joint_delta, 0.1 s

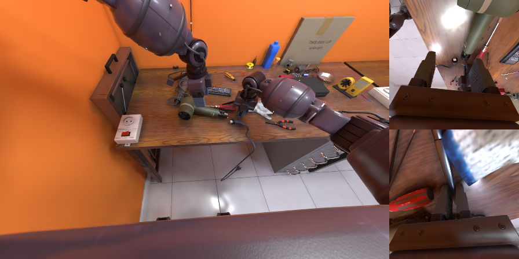R joints 56 49 -41 87 -120 89 66, 675 -273 16, 0 0 -100, -46 -89 0, 10. L joints 130 28 -125 89 -45 39 131, 633 -60 158, -6 -20 -98, 96 -28 0, 60. Torso joints 168. Camera 236 -5 511, 57 -4 -82, -6 -100 0

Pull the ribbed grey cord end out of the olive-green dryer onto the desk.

R500500500499500499500511
